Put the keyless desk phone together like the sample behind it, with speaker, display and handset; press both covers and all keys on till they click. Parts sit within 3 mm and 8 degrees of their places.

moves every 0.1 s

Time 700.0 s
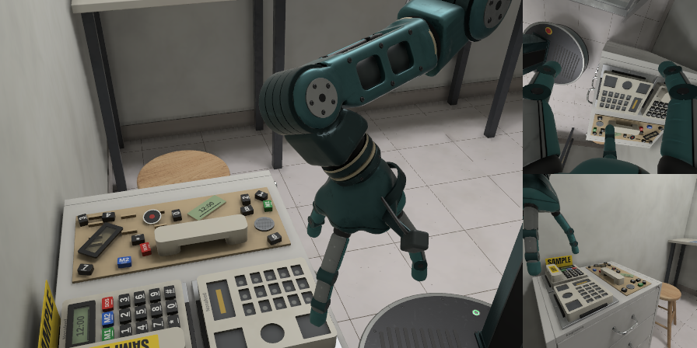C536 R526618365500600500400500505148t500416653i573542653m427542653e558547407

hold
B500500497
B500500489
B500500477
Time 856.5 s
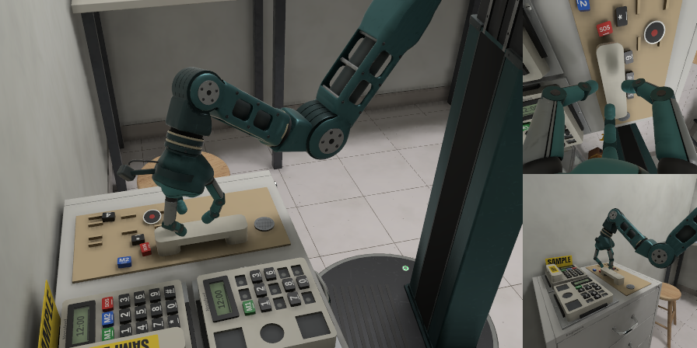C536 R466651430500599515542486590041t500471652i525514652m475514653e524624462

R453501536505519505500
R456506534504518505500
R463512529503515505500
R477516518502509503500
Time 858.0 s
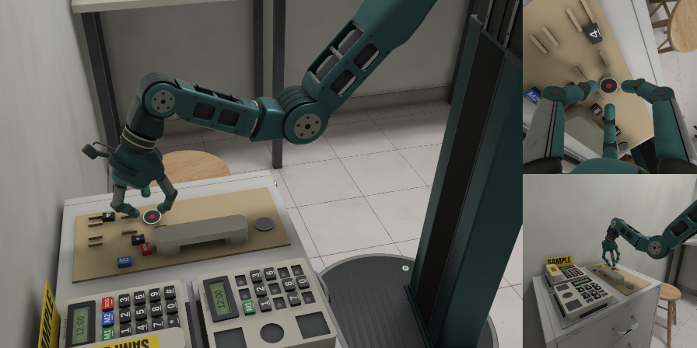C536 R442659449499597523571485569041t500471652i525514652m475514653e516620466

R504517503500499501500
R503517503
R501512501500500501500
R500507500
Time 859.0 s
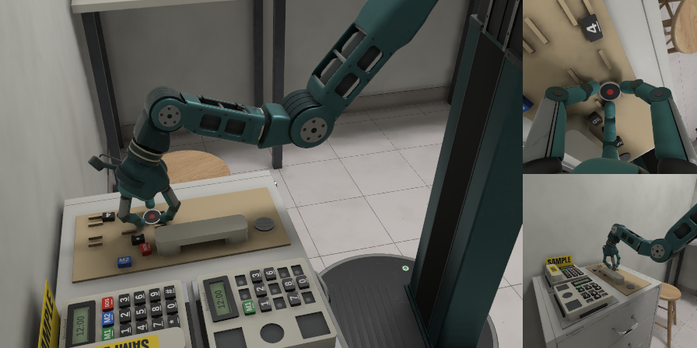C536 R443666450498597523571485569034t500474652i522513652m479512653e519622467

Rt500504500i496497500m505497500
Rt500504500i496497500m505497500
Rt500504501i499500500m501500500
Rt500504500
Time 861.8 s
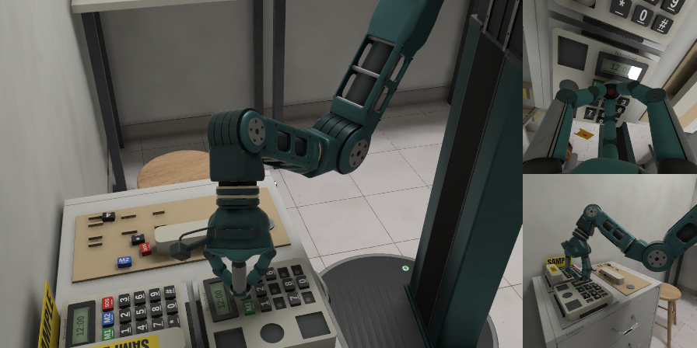C536 R490652391500600505498495600020t500485652i518510652m483510653e532623446

R534501459496483498500
R530504464496486499500
R518510477497491499500
R507514492
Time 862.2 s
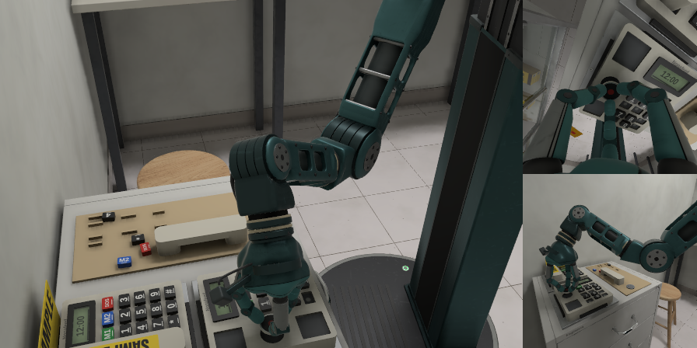C536 R502655375501600501477499597020t500485652i518510652m483510653e535621440

R501510499
hold
hold
hold
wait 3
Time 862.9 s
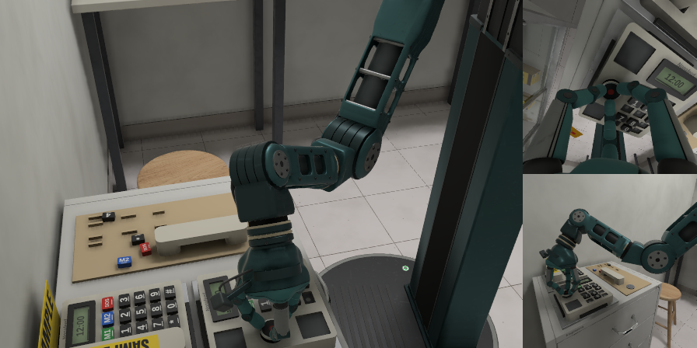C536 R502656375501600500477500597020t500485652i518510652m483510653e536622441

R500500501
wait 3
R500502500500500501500
R500504500
R500505500501500501500
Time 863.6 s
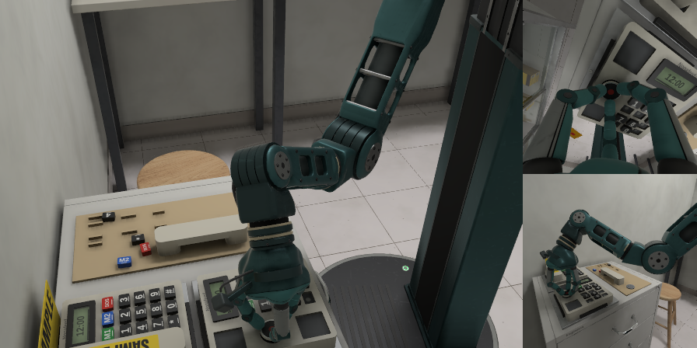C536 R502657376500600500477500597020t500485652i518510652m483510653e536622441

R500504500
R500503500
Rt500505498
R500501500t500501499i495497498m505497498
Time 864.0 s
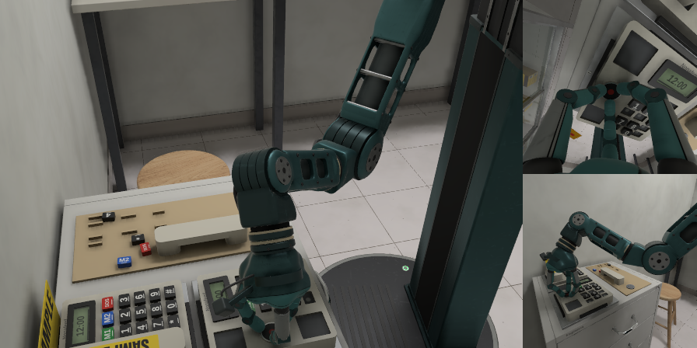C536 R502659376500600501477499597020t500485652i518510652m483510653e537623441

Rt500495500i500500499m500500499
Rt500492500i503502500m496502500
Rt500492500m495503500
hold
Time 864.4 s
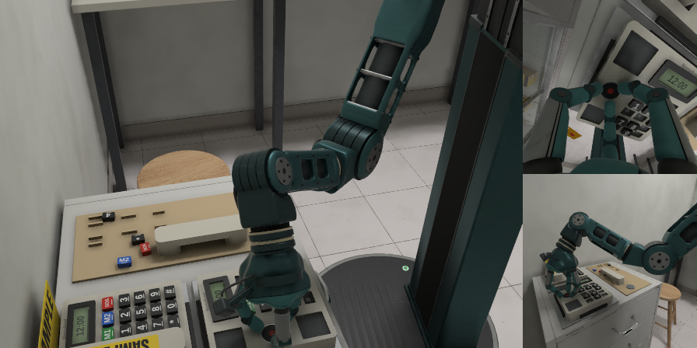C536 R502659376500600501477499597028t500478652i520512652m481511652e537623441

hold
hold
hold
hold
R499492501i498499499m502499499
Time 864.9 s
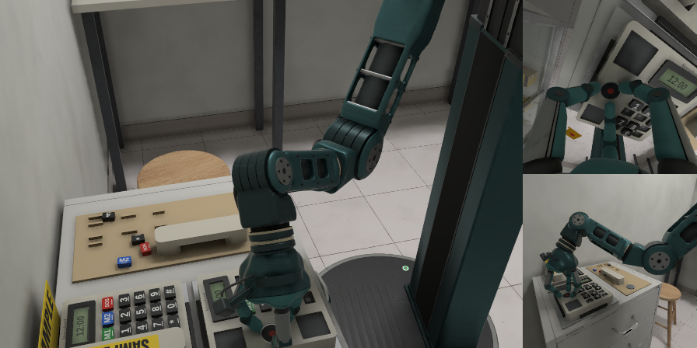C536 R502659376500600501477499597032t500476652i521512652m479512652e537623441

R497485503500501500500t500503499i495497498m505497498
R484485514500506500500t500499500i499500500m501500500
R471490527500512500500t500502499i497498499m503498499
R462495535500516500500
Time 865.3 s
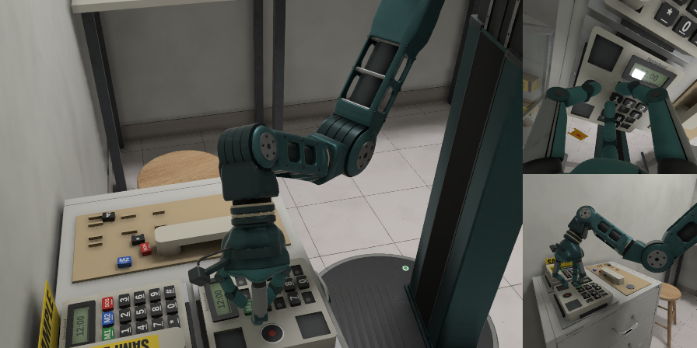C536 R493653384499600501489499599026t500477651i518510651m482510651e534622443

R459499538500518500500
R458500539500518500500t500501500
R457500539500518500500t500497501i502501501m498501501
R458500539500518500500t500500501i498499500m501499500
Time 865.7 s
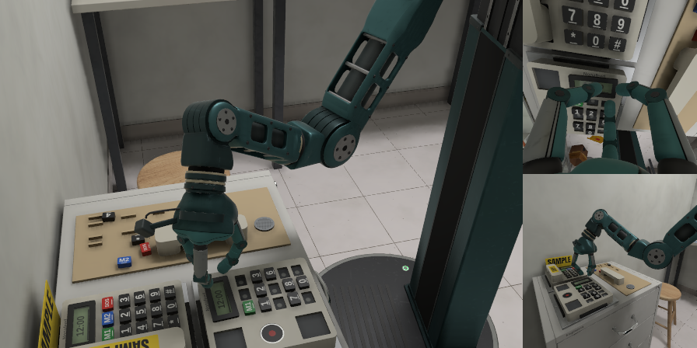C536 R477653399500600500513500599024t500478651i517510651m483510651e528623452

R458500539500517501500t500501500
R458500538500517501500
R457500539500518500500t500500501i504502502m497502502
R457500539500518500500
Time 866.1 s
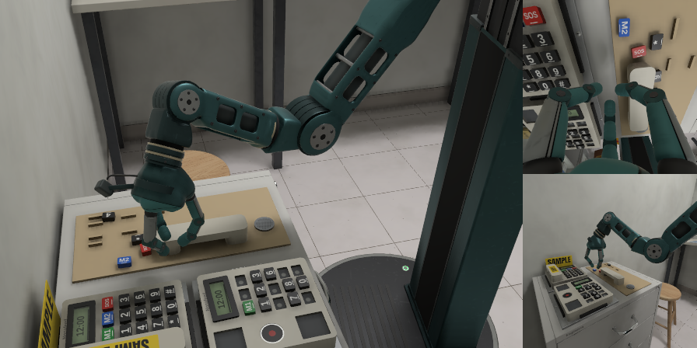C536 R457653419501600500543500590025t500478652i517510652m482510652e520621459

R458500539500518501500i504502501
R458500539500518501500
R458500538500518500500
R458499538501517500500
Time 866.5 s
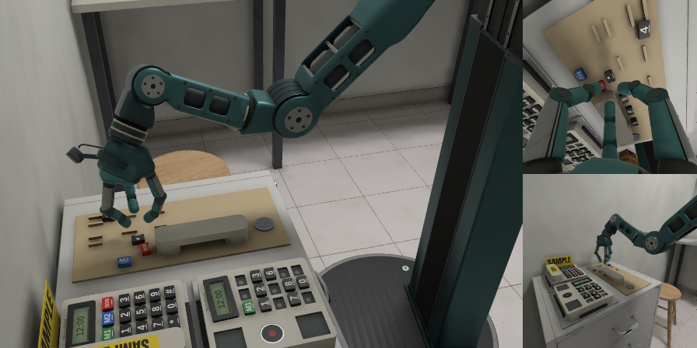C536 R438653437501600500566500575028t500478653i519511652m481511653e512616466

R459500538501517501500
R461502536500517501500
R466505532500515501500
R478510520500509501500
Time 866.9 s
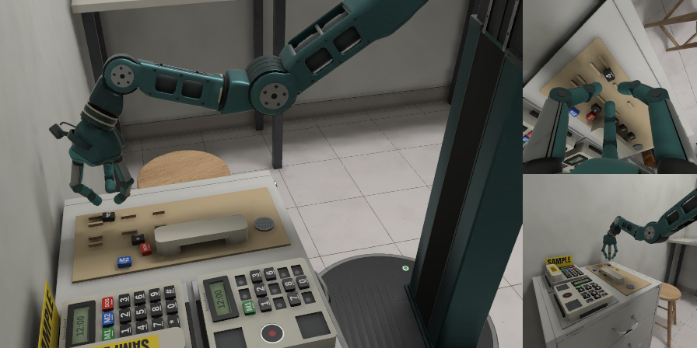C536 R423655452501600500582500558028t500478653i519511652m481511653e502607472

R491514508
R498510501
hold
hold
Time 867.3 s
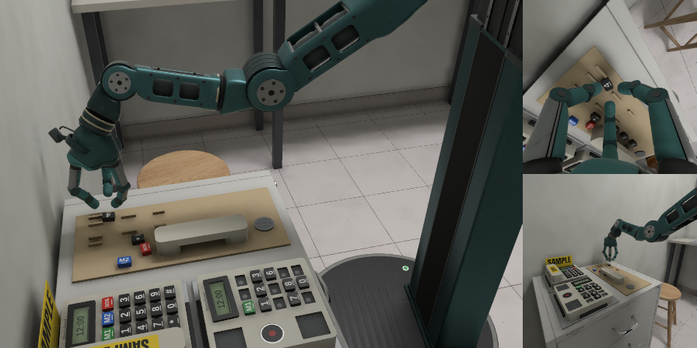C536 R421658453500600500582500557028t500478653i519511652m481511653e501606473

hold
R500500500500501500500
hold
R500504500
R500512502
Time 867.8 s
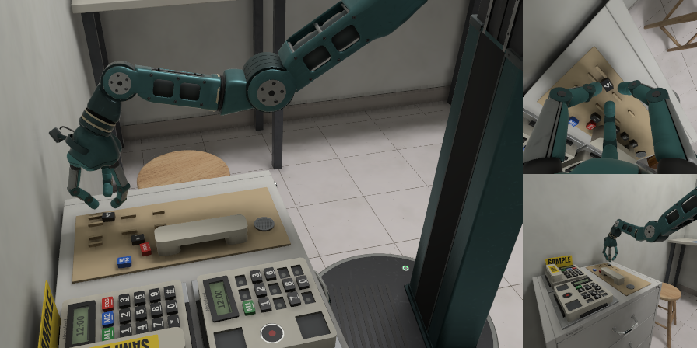C536 R421659453500600500583500556028t500478653i519511652m481511653e501606472

R500516503
R499515502
R500510501
hold
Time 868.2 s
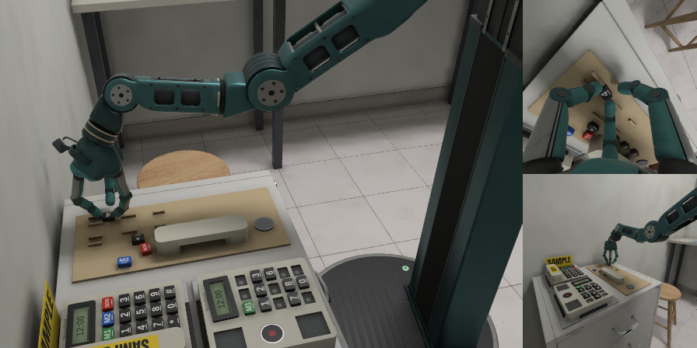C536 R421665454500600500583500556028t500478653i519511652m481511653e501606473

hold
hold
Rt500505500i496498500m505497500
hold
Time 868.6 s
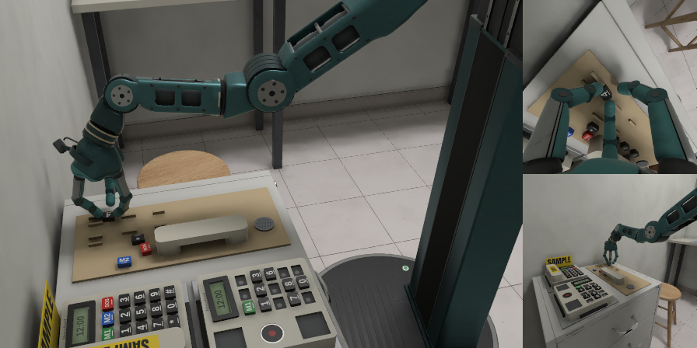C536 R421665454500600500583500556023t500480653i518510652m483510653e501606473

Rt500505500i496498500m505497500
Rt500502500m502499499
Rt500504498i495497498m506497497
Rt500504498
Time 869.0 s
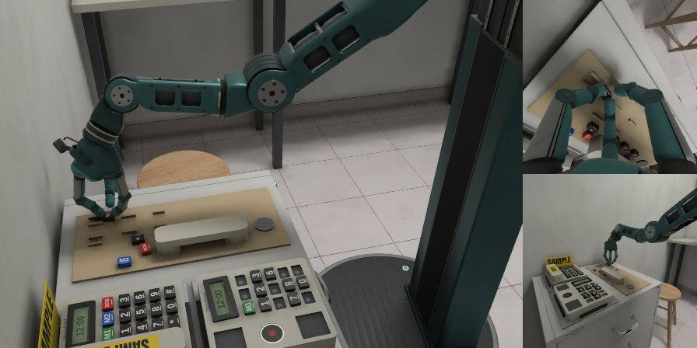C536 R421665454500600500583500556017t500483653i514508652m485508653e501606473

hold
hold
R500499500
R500494500e499493500
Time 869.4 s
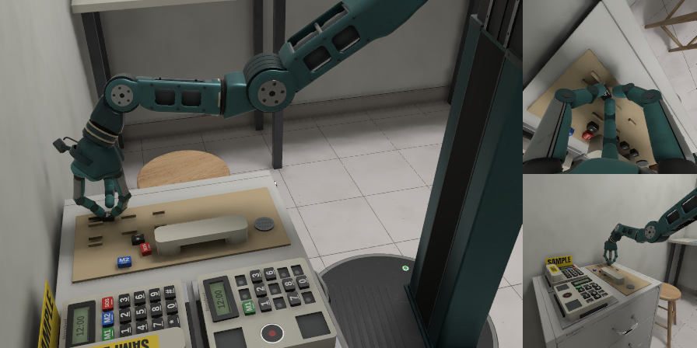C536 R421665454500600500583500556014t500483652i511507651m485508653e501606473

R500486500e499484500
R499479500e499478500
R500474500e500478500
R500472500e500479500
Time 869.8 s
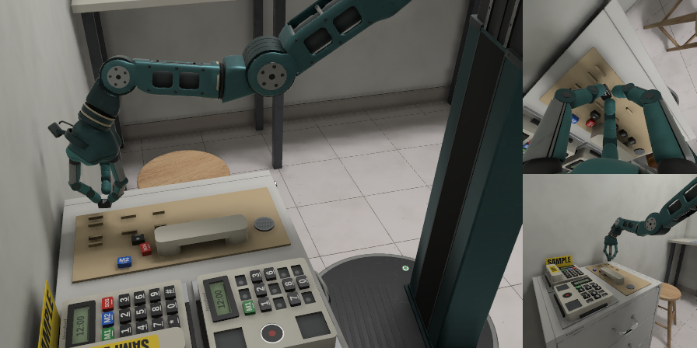C536 R421654454500600500583500556014t500483652i511506651m485508653e501598473

R500476500e500480500
R500480500e500480500
R500482500e500480500
R500482500e500480500
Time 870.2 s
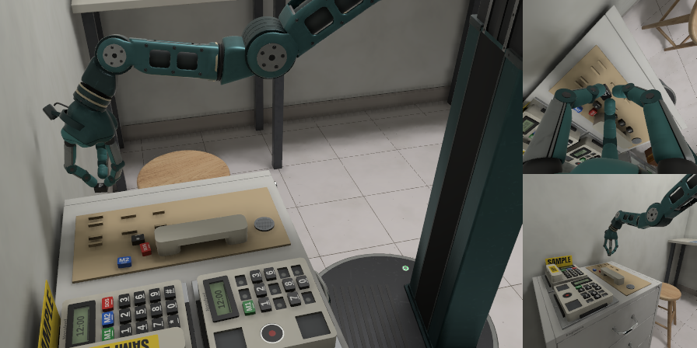C536 R421645454500600500583500556014t500483652i511506651m485508653e501589473

R500481500e500480500
R500480500e500480500
R500480500e500480500
R501484500e500480500
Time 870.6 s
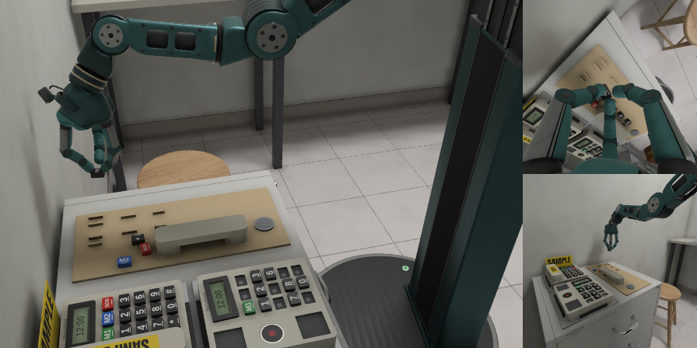C536 R421636454500600500583500556014t500483652i511506651m485508653e501581473

R501490500e500483500
Re500493500
hold
hold
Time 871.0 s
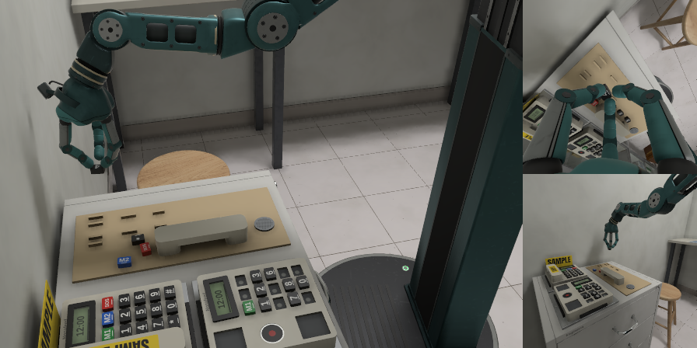C536 R421635454500600500583500556014t500483652i511506651m485508653e501576473

R499499500
hold
R501499499500497500500
R504499497500493500500
